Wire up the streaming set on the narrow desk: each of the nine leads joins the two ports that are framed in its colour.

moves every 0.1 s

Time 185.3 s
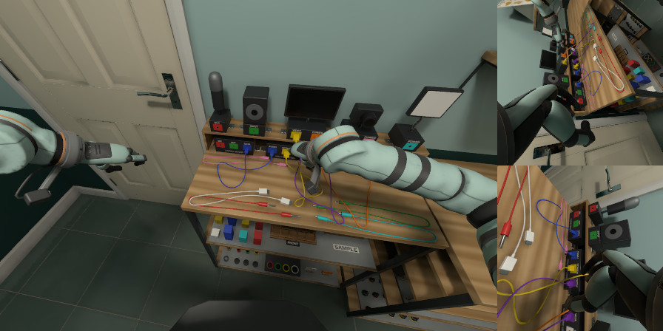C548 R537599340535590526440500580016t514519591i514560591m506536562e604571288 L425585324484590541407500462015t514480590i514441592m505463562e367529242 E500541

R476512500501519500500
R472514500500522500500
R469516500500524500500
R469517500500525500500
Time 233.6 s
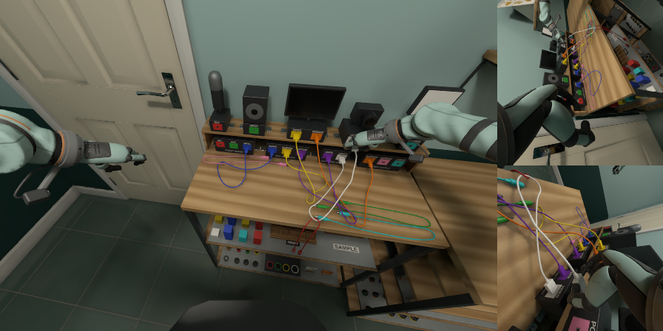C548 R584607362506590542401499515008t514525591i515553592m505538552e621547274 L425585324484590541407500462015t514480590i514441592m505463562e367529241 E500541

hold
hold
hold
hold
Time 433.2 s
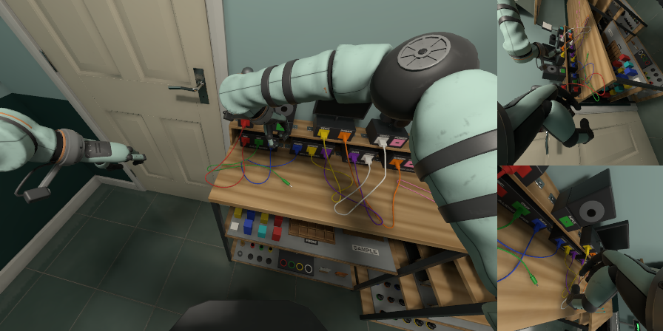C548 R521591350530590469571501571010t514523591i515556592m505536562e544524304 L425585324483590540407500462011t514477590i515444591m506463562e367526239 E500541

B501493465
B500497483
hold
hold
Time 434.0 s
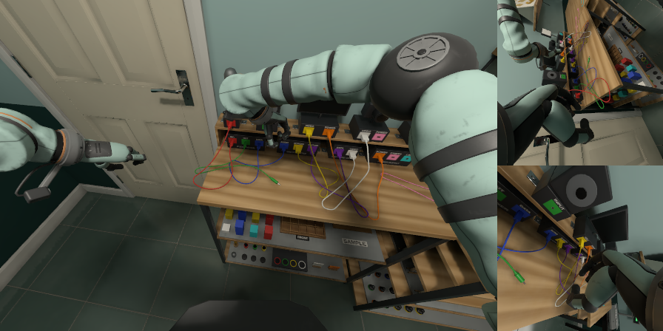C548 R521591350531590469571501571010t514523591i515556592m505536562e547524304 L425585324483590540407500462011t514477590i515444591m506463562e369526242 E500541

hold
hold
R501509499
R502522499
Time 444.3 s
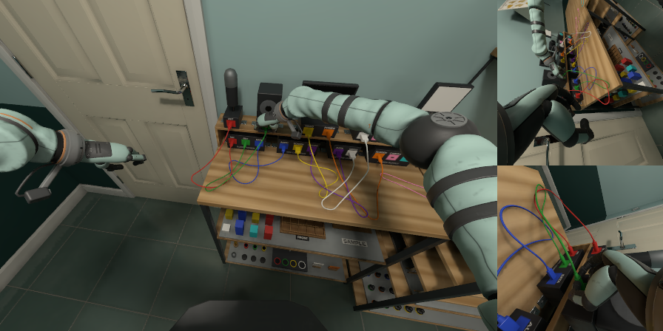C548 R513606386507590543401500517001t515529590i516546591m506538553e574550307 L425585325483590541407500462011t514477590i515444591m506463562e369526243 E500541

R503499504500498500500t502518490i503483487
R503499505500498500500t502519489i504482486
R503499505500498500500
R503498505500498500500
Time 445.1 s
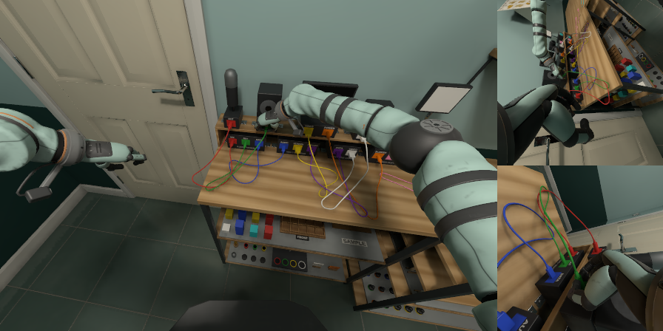C548 R513607388505590543401499512000t517530589i516546591m506538553e572554308 L425585325483590541407500462011t514477590i515444591m506463562e369526244 E500541

hold
hold
hold
R502498502
R502498499
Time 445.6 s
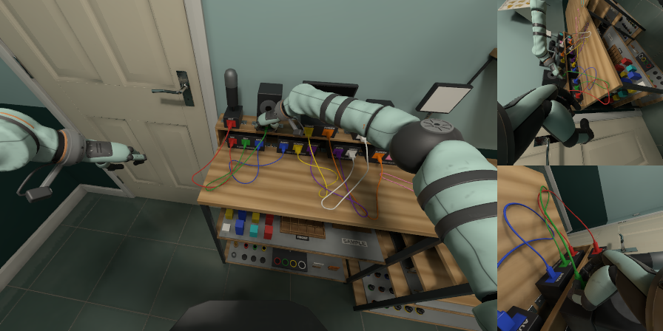C548 R513607388505590543401500512000t517530589i516547591m506538553e572553308 L425585325483590541407500462011t514477590i515444591m506463562e369526244 E500541

R502498498
R502498497t500515493i503486491
R501497497t500505498i501495498
R501497498t501499500i500501500
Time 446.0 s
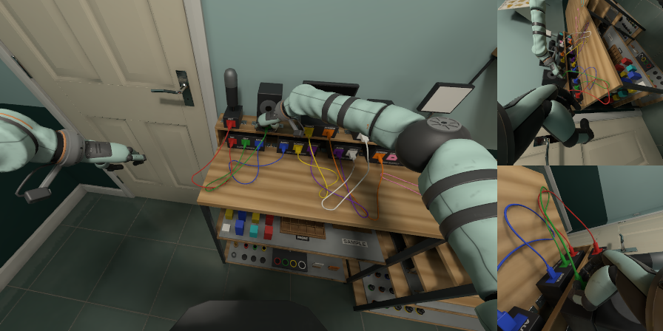C548 R513606386505590543401500512001t516529590i516547592m506538553e573552307 L425585324483590541407500462011t514477590i515444591m506463562e369526242 E500541

Rt501498500
Rt501498499i500501499
Rt500498499i500501499
Rt499495500i499506499m500500501
Rt499494501i499508500m500499504
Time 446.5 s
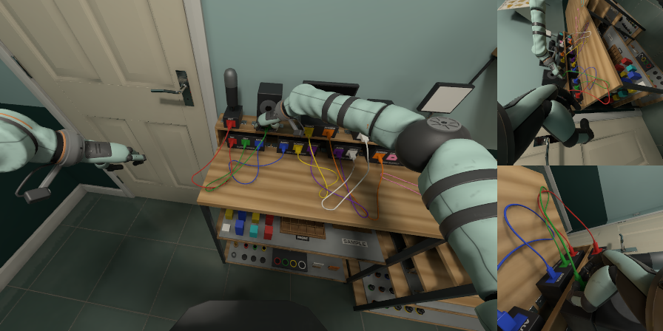C548 R513606386505590543401500512004t517527589i515549591m506538553e573552307 L425585324483590541407500462011t514477590i515444591m506463562e369526242 E500541

Rt498496501i499506500m500500505
Rt499500501m500500505
R501497497i500499500m499500505
R499492489i500499500e506491500
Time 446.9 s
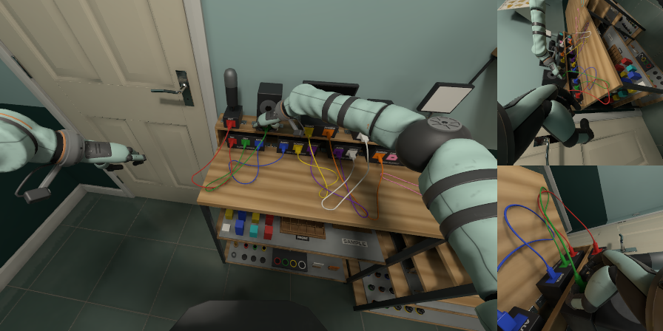C548 R513606386505590543401500512011t515523591i514556591m506538559e574552307 L425585324483590541407500462011t514477590i515444591m506463562e369526242 E500541

R498485480m500499503e514480497
R498477472e519473494
R497471466t499498500i500501500e518466492
R496474462m500500501
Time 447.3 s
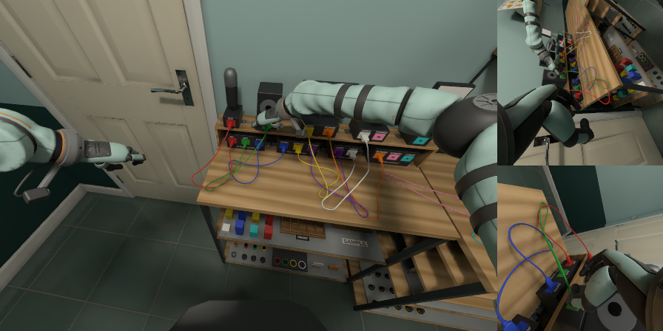C548 R512599377505590543401500512010t515524591i514555591m505537562e582539304 L425585324483590541407500462011t514477590i515444591m506463562e369526242 E500541

R495481460
R495489463i500501500
R497496469
R498498476
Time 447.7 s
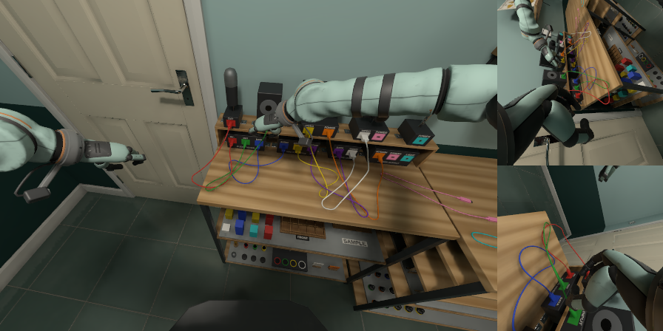C548 R509593360505590544401500512012t514522591i514557591m505537562e586527300 L425585324483590541407500462011t514477590i515444591m506463562e369526242 E500541

R498499482
R499499490
hold
hold
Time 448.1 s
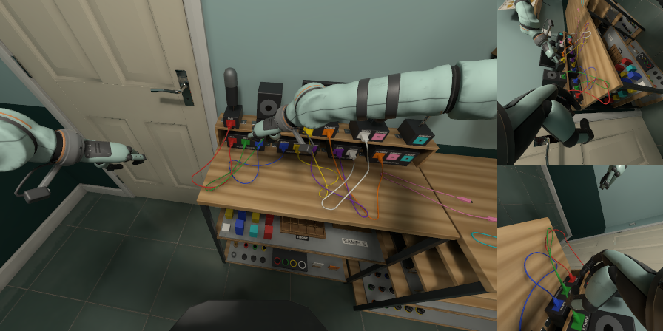C548 R509593356505590543401500512012t514522591i514557591m505537562e587525299 L425585324483590541407500462011t514477590i515444591m506463562e369526242 E500541

hold
hold
hold
R500499497
R499500495499500501500
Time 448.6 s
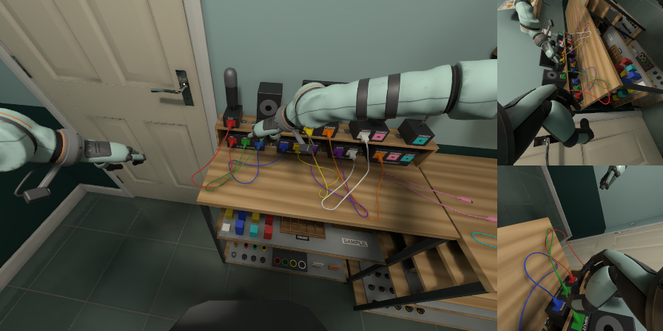C548 R509593355505590543401500512012t514522591i514557591m505537562e587525299 L425585324483590541407500462011t514477590i515444591m506463562e369526242 E500541

R497501493497500502500e504513502
R495502492496500503500e507522503
R496503491496501504500e508527503
R498502490496502504500e511531501
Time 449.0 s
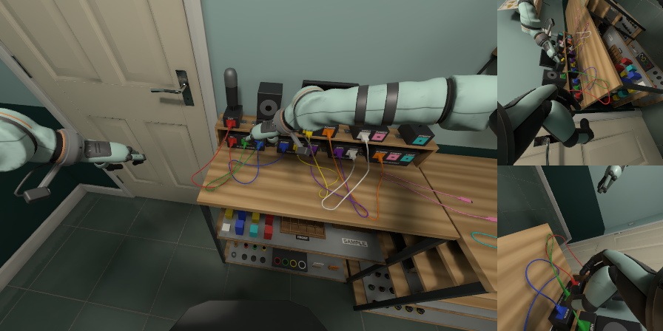C548 R507594352502593538401496513012t514522591i514557591m505537562e590533299 L425585324483590541407500462011t514477590i515444591m506463562e369526242 E500541

R503500492496504504500e515538498
R509498495496507505500e517542495
R518496499496509506500e520544490
R529495504497512505500e520547486
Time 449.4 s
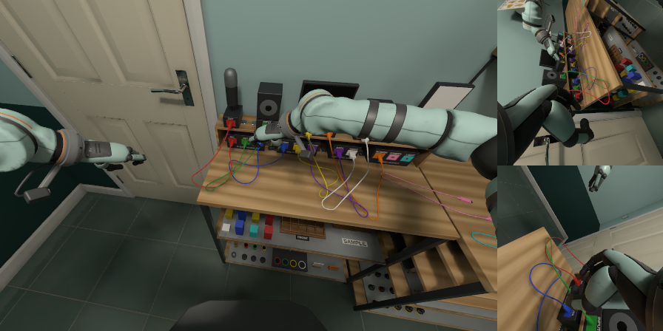C548 R510594350498595532403491523012t514522591i514557591m505537562e598550297 L425585324483590541407500462011t514477590i515444591m506463562e369526242 E500541

R542494507498517504500e522546480
R556496509499521503500e523545474
R570497509499524501500e523543469
R583499507499527500500e522539464
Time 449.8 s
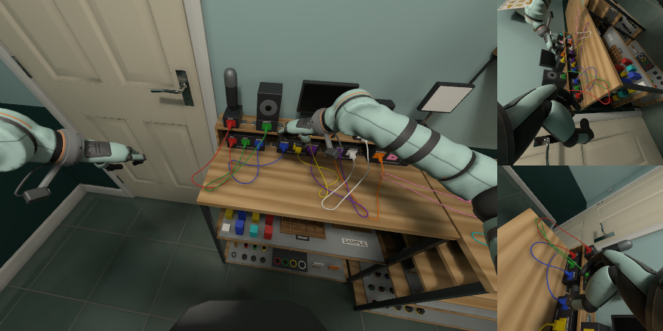C548 R534593354503596529415488550012t514522591i514557591m505537562e608569286 L425585324483590541407500462011t514477590i515444591m506463562e369526242 E500541

R592501501499530498500e521534461
R599502493499532495500e520529458
R602502485499532493500e518524458
R601500476499532492500e516519458
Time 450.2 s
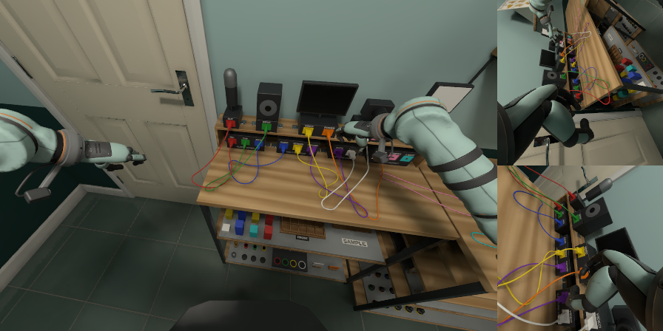C548 R571594354517596523441491580012t514522591i514557591m505537562e617582267 L425585324483590541407500462011t514477590i515444591m506463562e369526242 E500541

R595499469498531492500e514514460
R585496464498529491500e511509464
R574494463498526491500e509505468
R560492465498521492500e507502473
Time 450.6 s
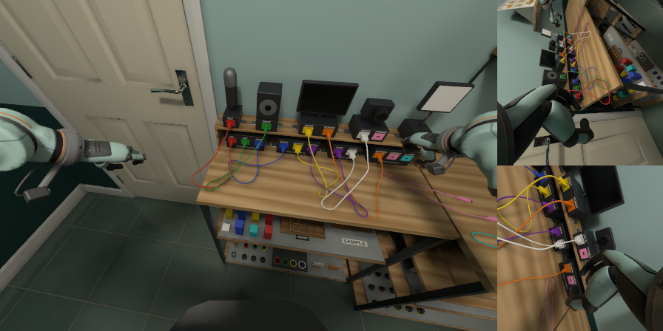C548 R615593338536593507485498599012t514522591i514557591m505537562e623587250 L425585324483590541407500462011t514477590i515444591m506463562e368526243 E500541

R546492469498517493500e505500479
R532493477499512495500e504499486
R517495487499507497500e502499493
R506497495500503498500
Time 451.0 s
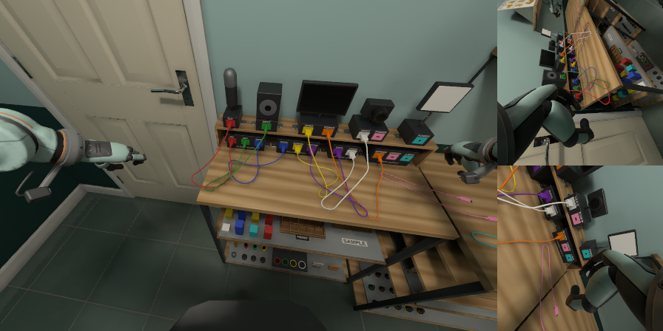C548 R631591327543590498504500600012t514522591i514557591m505537562e624587243 L425585325483590541407500462011t514477590i515444591m506463562e368526243 E500541

R500498499500501499500
hold
hold
hold
hold
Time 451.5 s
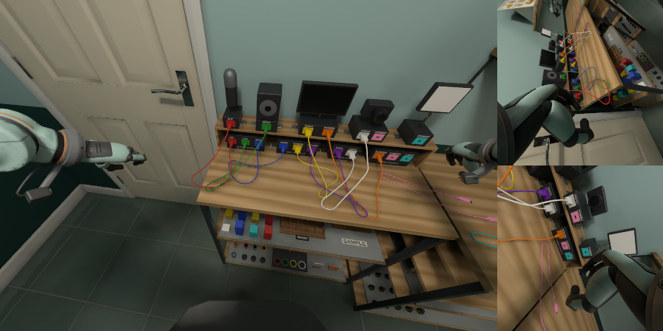C548 R631591327544590498505500600012t514522591i514557591m505537562e625587243 L425585325483590541407500462011t514477590i515444591m506463562e368526243 E500541

R499498499
R498498499
hold
hold
hold
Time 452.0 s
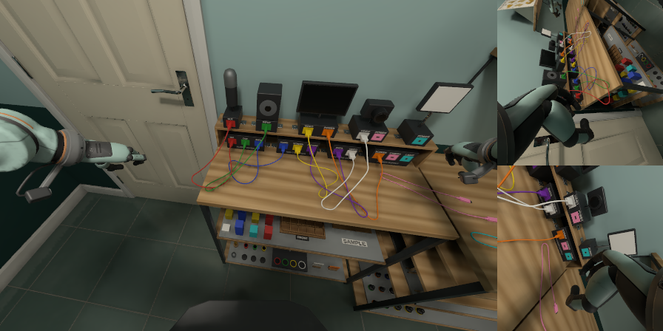C548 R631591327544590498505500600012t514522591i514557591m505537562e625587243 L425585325483590541407500462011t514477590i515444591m506463562e369526243 E500541

B501497499
B504488494
B508474487
B511460480
